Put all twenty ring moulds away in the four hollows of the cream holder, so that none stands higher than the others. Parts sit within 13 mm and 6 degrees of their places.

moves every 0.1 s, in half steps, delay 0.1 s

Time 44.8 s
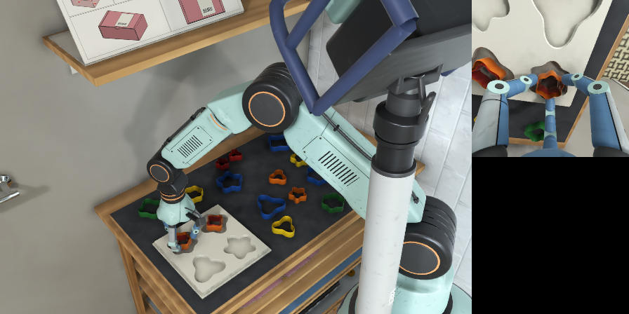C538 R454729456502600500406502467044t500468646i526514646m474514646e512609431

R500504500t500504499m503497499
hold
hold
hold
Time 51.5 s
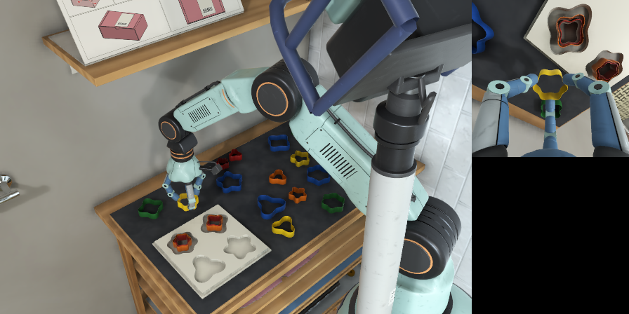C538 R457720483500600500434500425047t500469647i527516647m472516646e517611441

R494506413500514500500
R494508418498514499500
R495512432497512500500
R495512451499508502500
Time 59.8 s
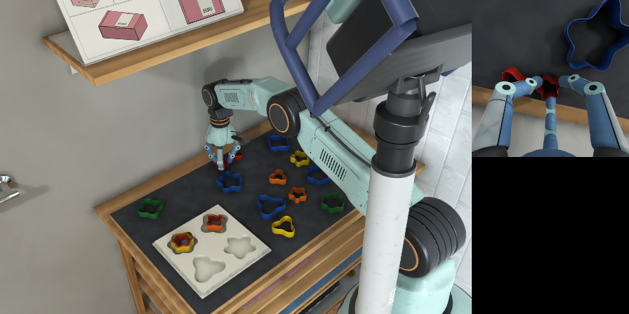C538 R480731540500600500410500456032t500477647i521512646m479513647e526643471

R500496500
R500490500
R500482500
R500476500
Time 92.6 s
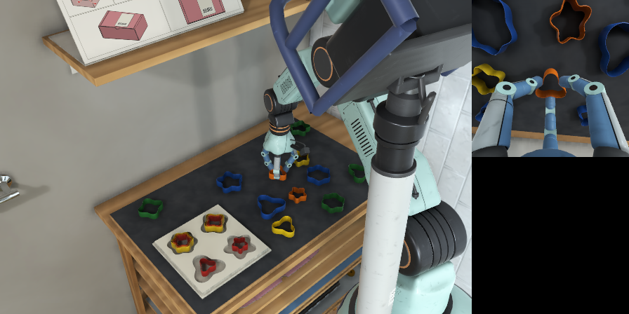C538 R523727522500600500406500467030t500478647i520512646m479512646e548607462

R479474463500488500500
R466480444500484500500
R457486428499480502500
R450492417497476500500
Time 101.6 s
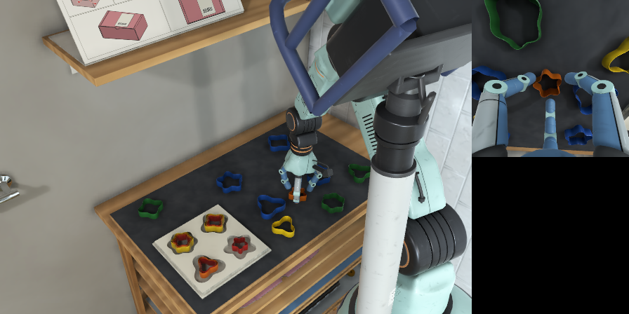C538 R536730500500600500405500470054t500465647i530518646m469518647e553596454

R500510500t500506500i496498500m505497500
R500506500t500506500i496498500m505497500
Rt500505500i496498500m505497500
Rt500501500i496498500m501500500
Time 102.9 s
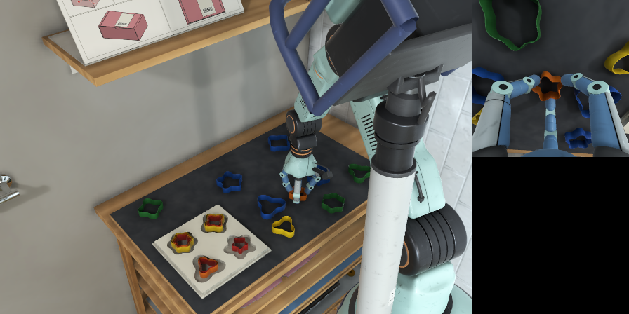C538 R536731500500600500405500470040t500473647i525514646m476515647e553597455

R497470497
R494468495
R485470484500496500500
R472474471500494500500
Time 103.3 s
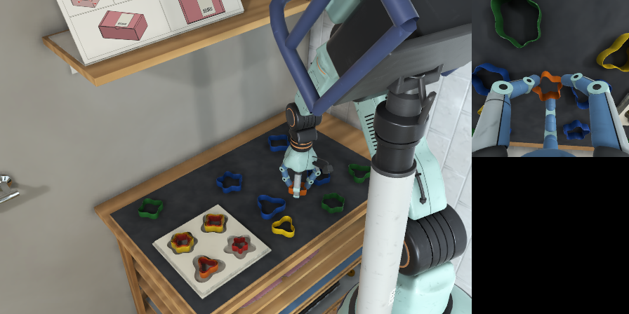C538 R536725500500600500405500470040t500473647i525514646m476515647e554594451

R457482452500492500500
R446488437498490499500
R436494428498488499500
R433498425500488500500
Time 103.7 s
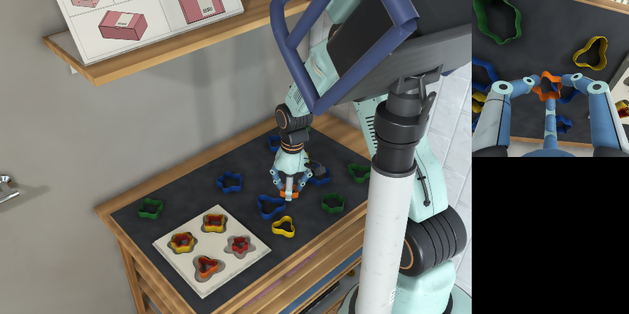C538 R527721490500600500407500464040t500473647i525514646m476515647e551590443

R432500422499488502500i496499499m505495498
R434500424499488502500
R434502424499488502500
R433504425499488502500
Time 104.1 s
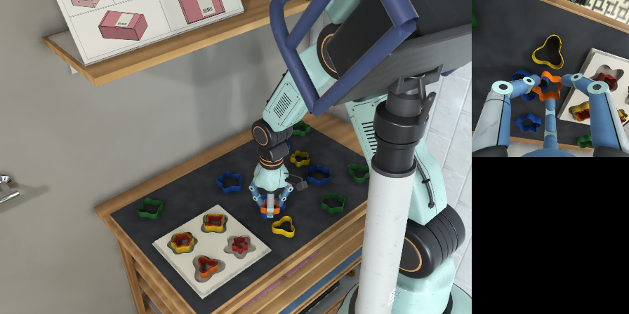C538 R513721474500600501410501456040t500473647i524514646m475514647e545588436

R434508427499488502500
R439510430499488502500
R451510444497490500500
R463510457497492500500
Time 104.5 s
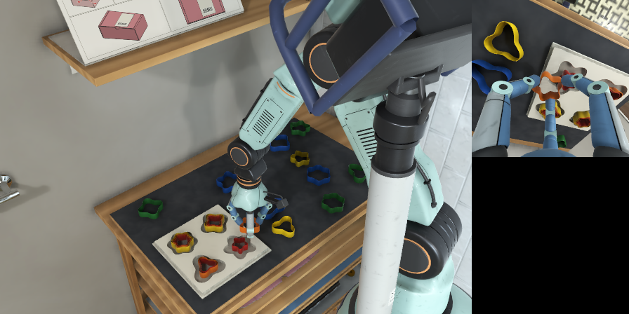C538 R498722458500600501415500448040t500473647i524515646m475514647e538588429

R479508476
R491504489
R495502496
hold
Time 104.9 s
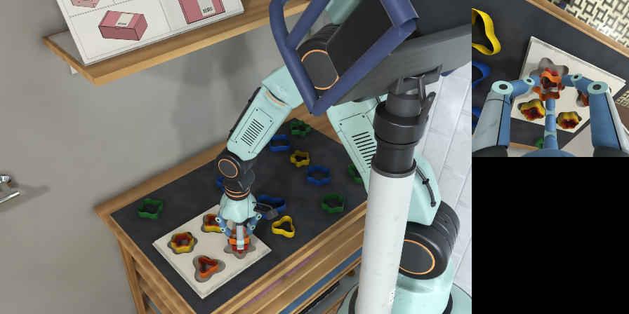C538 R493724452500600500417500445040t500473647i524515646m475514647e534590427

hold
hold
hold
R503502500503498500500
R504502498503496500500
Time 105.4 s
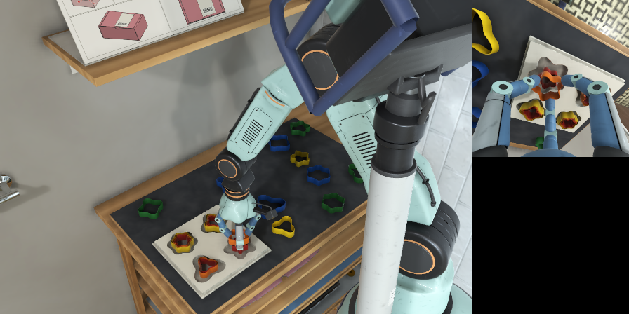C538 R492724452500600499417500445040t500473647i524515646m475514647e534590427

R501504498503496500500
R500508500
R502514501
R502516501
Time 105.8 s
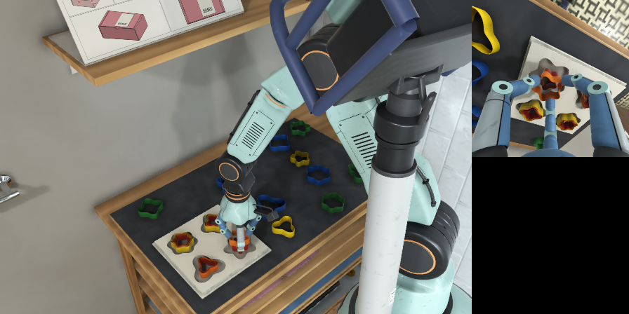C538 R493725452500600501418501443040t500473647i524515646m475514647e534590427

R500518500
R500518500
R500514500
R500510500i497497499m505495498
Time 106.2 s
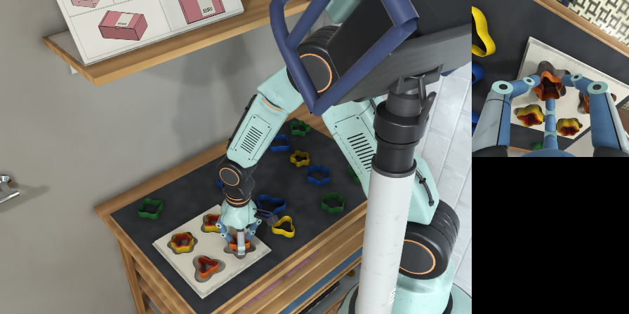C538 R493729452500600501418501443040t500473647i524515646m475514647e531592429

R500506500
R500504500
hold
hold
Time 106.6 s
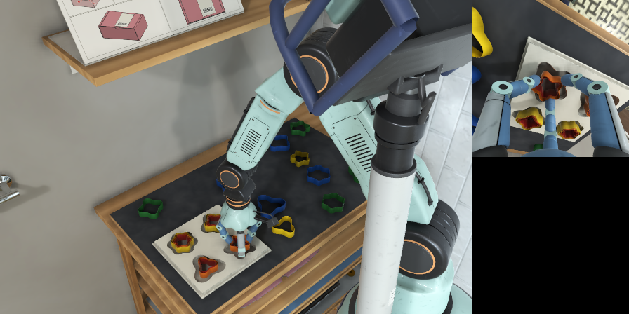C538 R493730452500600501418501443040t500473647i525514646m475514647e530593429

hold
Rt500503499i498499499m502498499
R500502500t500501500i499500500m501500500
Rt500498500i502501500m498501500
Rt500495500i504502500m496502500
hold
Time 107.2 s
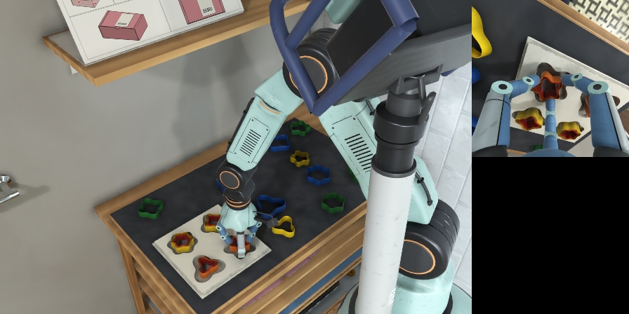C538 R493730452500600501418501443043t500471647i525515646m474515647e530593430

Ri501501500m498501500
hold
R500496500i500500501
R500492500
R501486498
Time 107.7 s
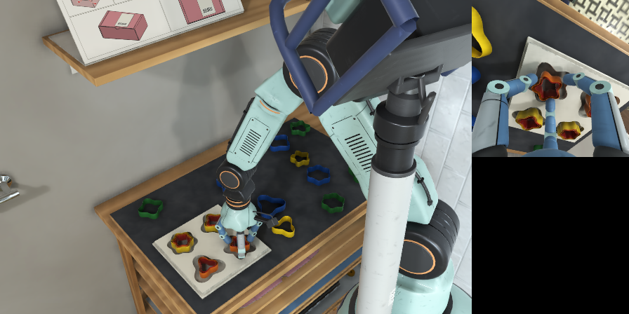C538 R493730452500600501418501443049t500467647i528516646m472516647e530593429

R501480498
R502478501
R506478505500502500500
R518478510500508500500
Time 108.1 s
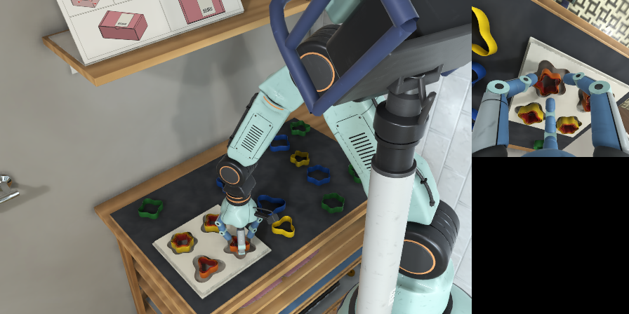C538 R493726452500600502418501443049t500467647i528516647m472516647e533591428

R531480519500516500500
R547488528500522500500
R559492536500526500500
R566498539500530500500
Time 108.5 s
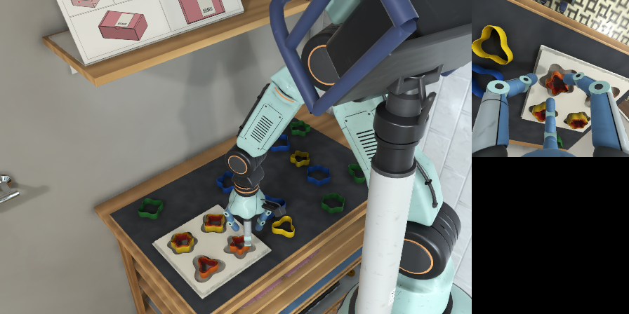C538 R500722456500600501412501452049t500467647i528516647m472516647e539587428

R568502544500532500500
R568506541498532499500
R565508538498530499500
R552510532501524498500
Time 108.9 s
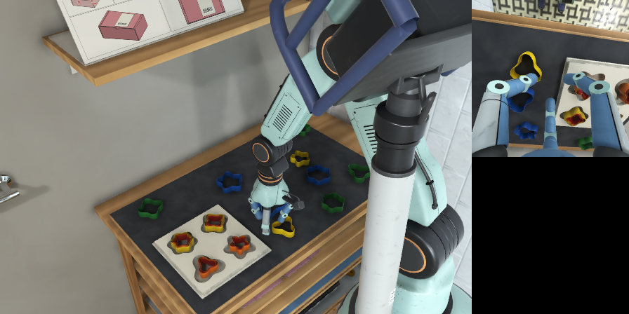C538 R514723464500600500403500474049t500467647i528516647m472516647e546586432

R538510523501518498500
R524506513501512498500
R510504506
R503502503
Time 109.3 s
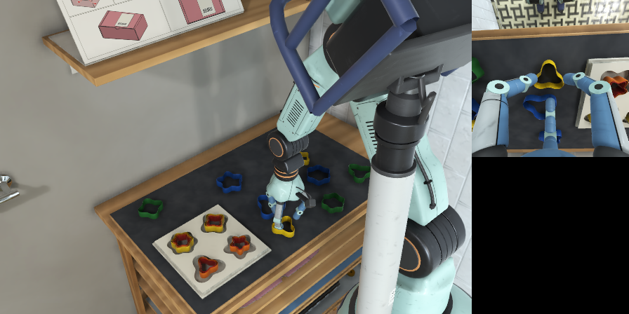C538 R523724469500600501401500488049t500467647i528516647m472516647e549586435

R500502500500500500500
R500500500
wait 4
R500502500497500500500
R500506500
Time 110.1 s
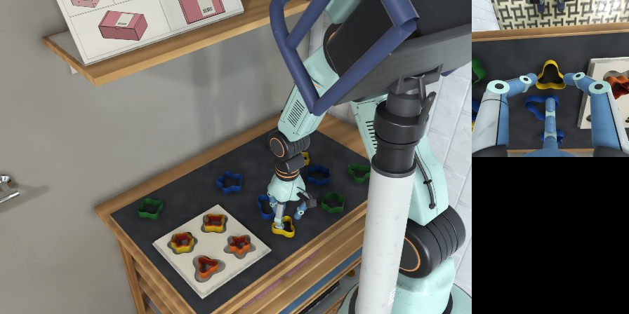C538 R524725470500600501401500488049t500467647i528516647m472516647e549587436

R500512500
R500516500
R500518500
R500520500
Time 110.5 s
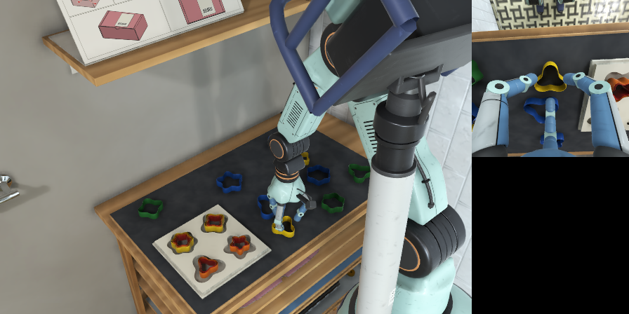C538 R524727470500600500401500488049t500467647i528516647m472516647e547588438

R500520500t500506500i495497500m505497500
R500516500
R500512500t500506500i495497500m505497500
R500508500t500506500i494497500m505497500
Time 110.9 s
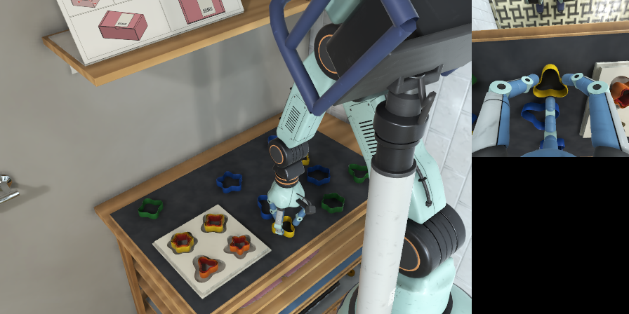C538 R524731470500600500401500488042t500472647i525514647m475515647e545590440

Rt500501499i498499499m502499499
Rt500504498i494496497m506497497
R500502500
Rm505497498
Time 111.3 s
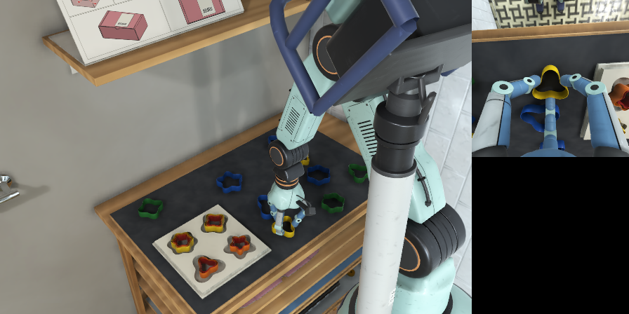C538 R524732470500600500401500488037t500474647i523513647m477514646e545591441

Ri495497498
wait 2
R500496500
R500490500
R500482500
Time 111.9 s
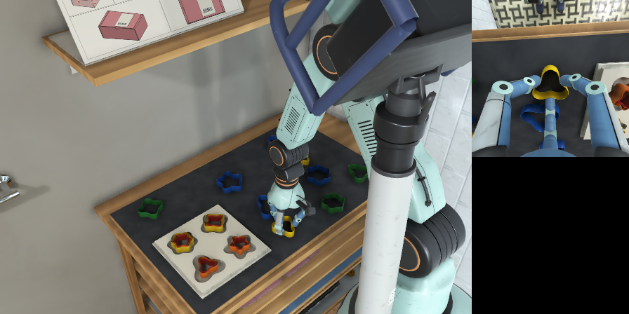C538 R524732470500600500401500488037t500474646i523513647m477513646e545591441

R500474500
R498470499500498500500
R495470496500496500500
R487472491500492500500
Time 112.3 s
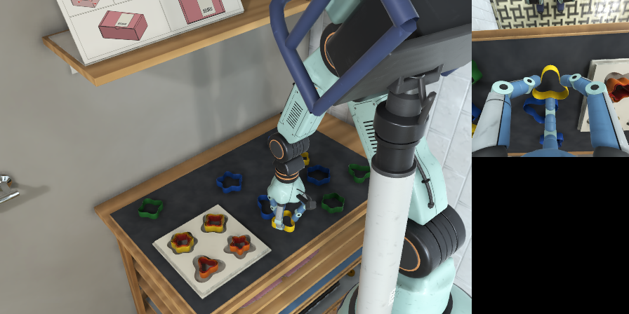C538 R524726470500600500401500488037t500474646i523513647m477513646e547588437

R475472483500486500500
R461480474500476500500
R451488468500470500500
R444494464500466500500
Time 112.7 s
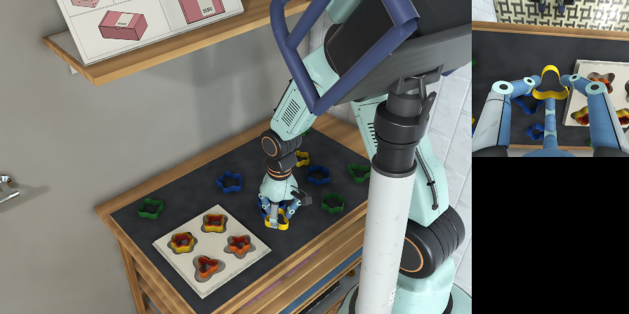C538 R517721465500600500403500474037t500474646i523513647m477513646e548585432

R441498461499464502500
R439500457499462502500
R441500459499462502500
R439500460500464500500
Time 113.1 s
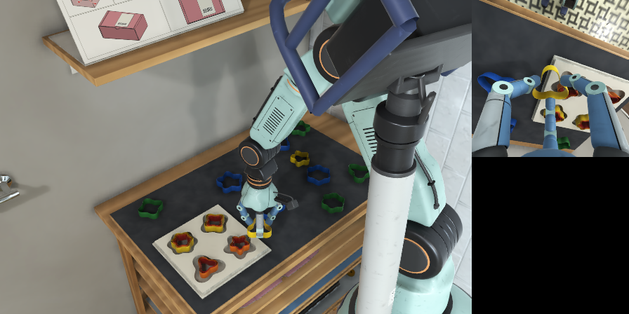C538 R504720457500600500414500449037t500474646i523513647m477513646e543586428

R439502460500464500500
R441502459499462502500
R441500459499462502500
R441502459499464502500
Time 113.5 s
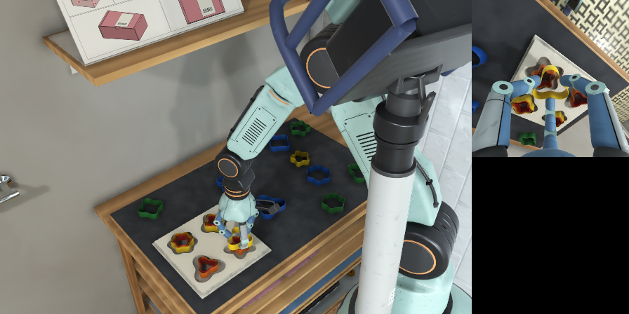C538 R491720448500600500431500427037t500474646i523513647m477513646e536588425

R441504461499464502500
R442506463500466500500
R445510463502468501500
R455510469500472503500
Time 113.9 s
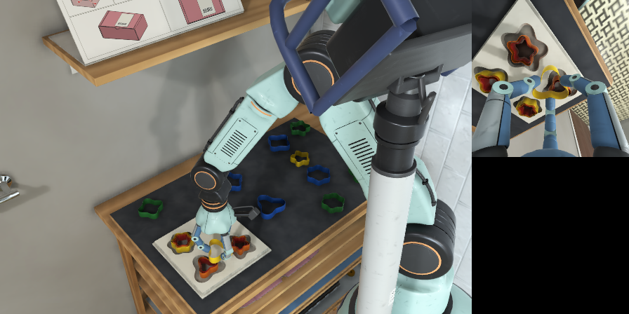C538 R478721440501600500453501412037t500474646i523513647m477513646e529591422

R469510478499480502500
R481508489499488502500
R491506495
R497502497500498500500
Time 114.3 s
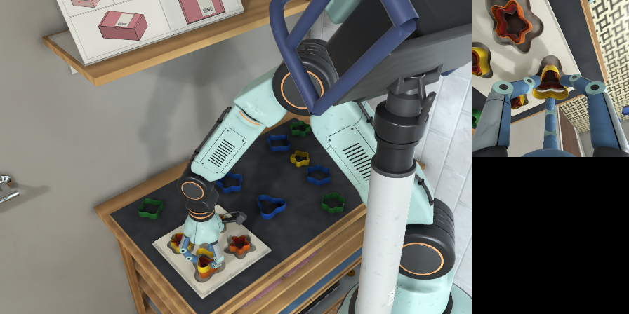C538 R472723436500600500465500406037t500474646i523513647m477513646e524594420

hold
hold
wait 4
R500504503501500498500
R500508503
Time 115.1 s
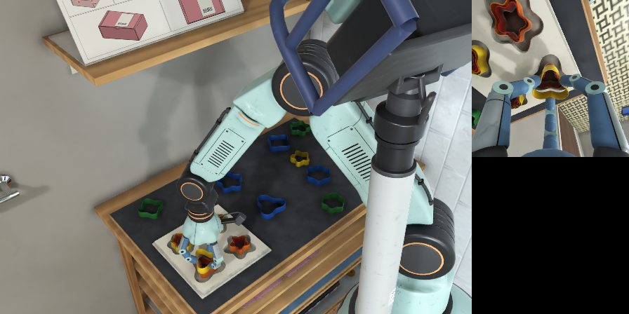C538 R472724435500600500466500406037t500474646i523513647m477513646e524594420

R500514500
R500516500
R500518500
R500516500
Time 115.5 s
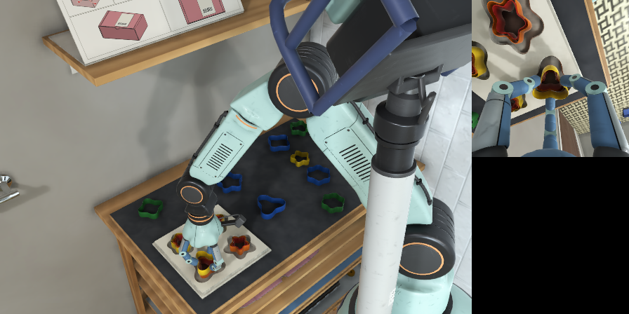C538 R472726436501600501466501406037t500474646i523513647m477513646e522595420

R500514500
R500510500
R500506500
hold
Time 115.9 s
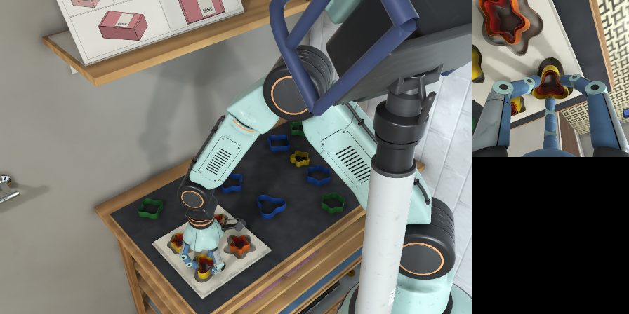C538 R472729436501600501466501406037t500474646i523513647m477513646e520597421

hold
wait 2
R500502500t500502499i497498499m502498499
Rt500500499i499500500m501500500
R500502500t500498500i502501500m498501500
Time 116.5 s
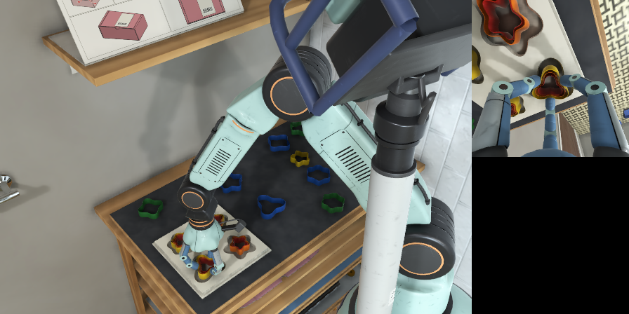C538 R472730436500600501466501406037t500473646i523513647m476513646e520597421

Rt500497500i503502500m497502500
hold
Rt500498500i502501500m499501500
hold
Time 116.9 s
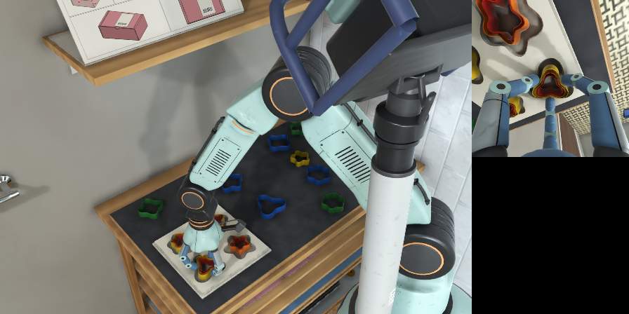C538 R472730436500600501466501406044t500470646i526515647m474515646e520597421

R500496500
R500492500
R500486500
R500482500
R502478501
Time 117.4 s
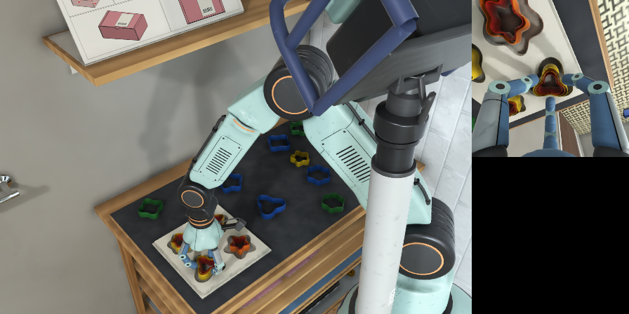C538 R472728436500600501466501406044t500470646i526515647m474515646e521596421

R507478504500502500500t500494500i505503500m495503500
R521478513500504500500t500489500i510506500m490505500
R537482524500506500500i509505500m491505500
R558488537500510500500
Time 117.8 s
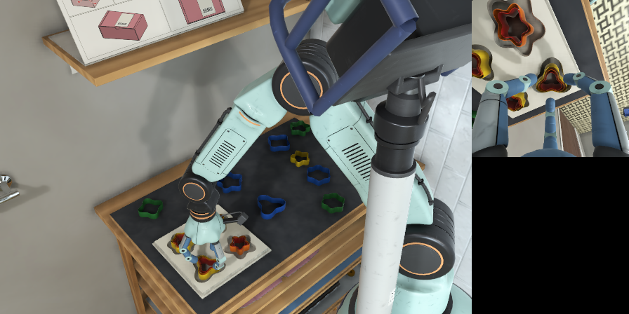C538 R474724437500600501464501407053t500465646i530517647m470517646e525593420

R574494549500512500500
R586496557500514500500
R590498558500516500500
R592500559501516498500
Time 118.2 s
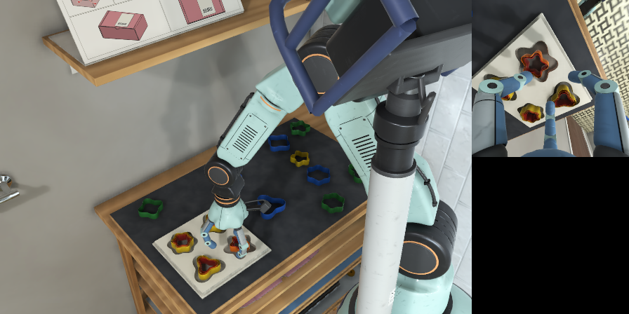C538 R489722447500600501456500410066t500459646i536520647m464520646e534589424

R592500559501514498500
R592500559501514498500
R592500559501516498500
R592500559500516497500
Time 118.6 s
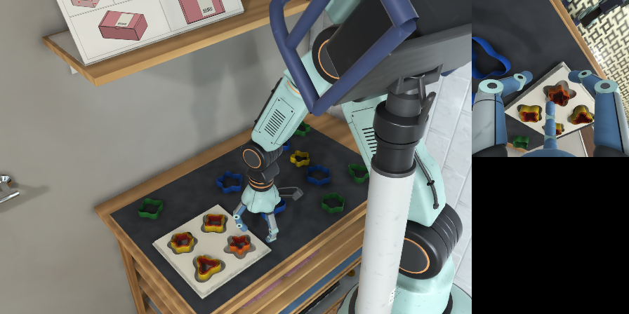C538 R509722459499600501447500415066t500459646i536520647m464520646e544586429

R591498560500514500500
R591500560500514500500
R593500560501516498500
R592502559501516498500
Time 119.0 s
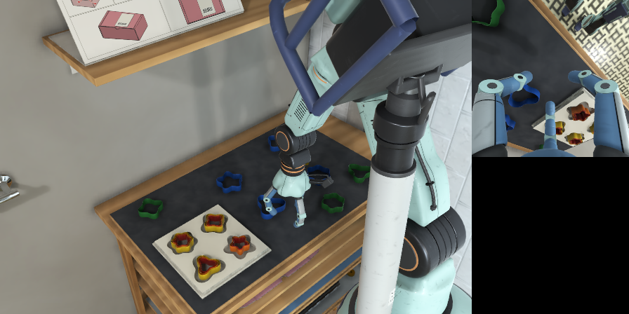C538 R529722472499600500437499422066t500459646i536520647m464520646e553585435

R591504560501514498500
R589508559500514497500
R583510557500514497500
R568510546501512498500
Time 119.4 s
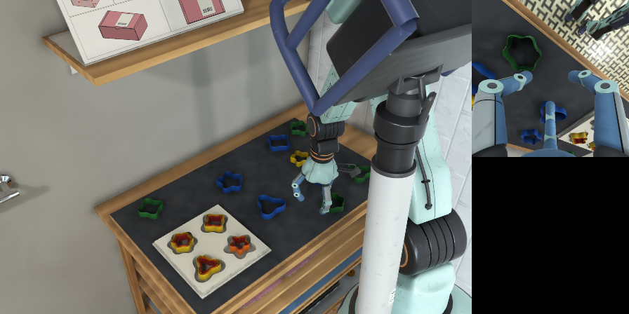C538 R549723484499600500429499430066t500459646i536520647m464520646e561586442

R550508533501508498500
R528506519501504498500
R513506509
hold
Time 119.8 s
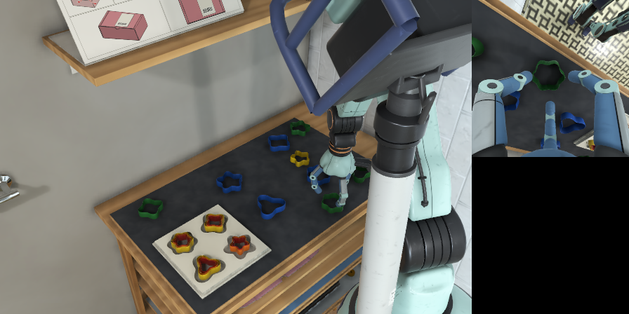C538 R560724492499600500425500434066t500459646i536520647m464520646e566588447

R502500501
hold
R500500500500502500500
hold
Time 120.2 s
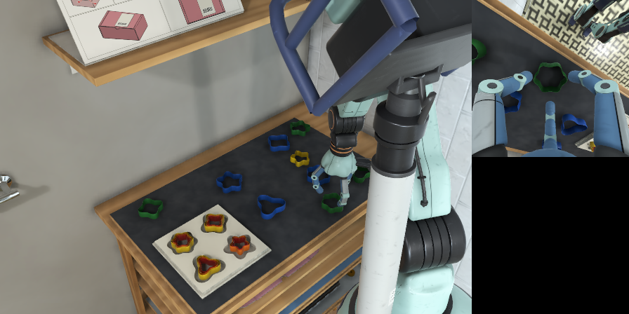C538 R561725492500600500424500434066t500459646i536520647m464520646e566588447

hold
hold
R499502502500498500500
R499506502
R499510502
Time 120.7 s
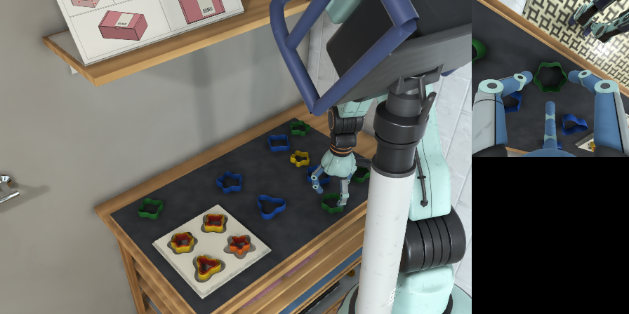C538 R561725492500600500425500434066t500459646i536520647m464520646e566588447

R500516500
R500520500
R500520500
R500520500t500505500i495497500m504498500
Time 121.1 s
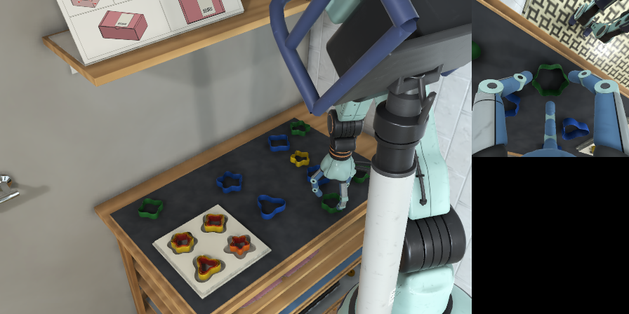C538 R561728493500600500425500434066t500459646i536520647m464520646e566590450

R500518500
R500512500m504498500
R500506500t500505500i495497500m504498500
R500504500i495497500m504498500
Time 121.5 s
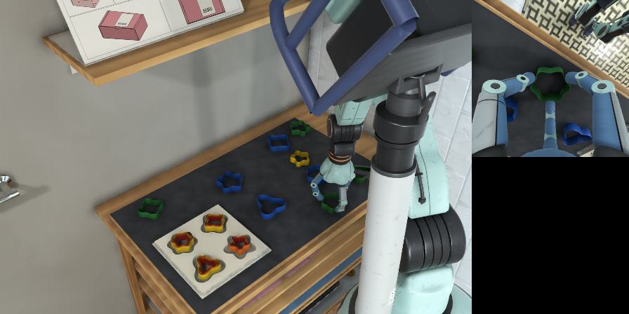C538 R561732493500600500425500434057t500463646i531518647m468519647e565592453

Rt500501500i498499499m501499500
Rt500503499i494497498m505497499
hold
Ri495497499
hold
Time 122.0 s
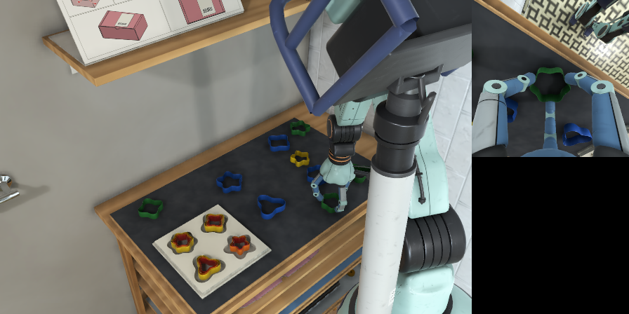C538 R561732493500600500425500434055t500465646i530517647m469518647e565593453

hold
R500496500
R500490500
R500482500
R498476499
R497470500
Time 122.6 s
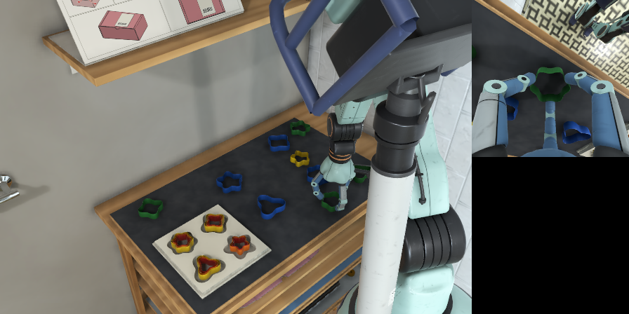C538 R561730493500600500425500434055t500465646i530517647m469518647e565591451

R491468498
R477470493
R459474486
R438480480
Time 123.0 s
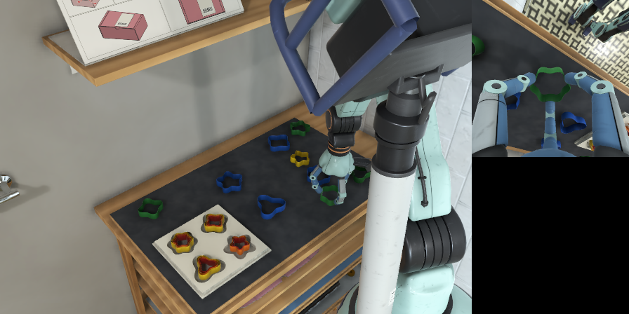C538 R559723492500600501425500434055t500465646i530517647m469518647e565588446

R420488473
R409494468
R403500465497502500500
R400500466
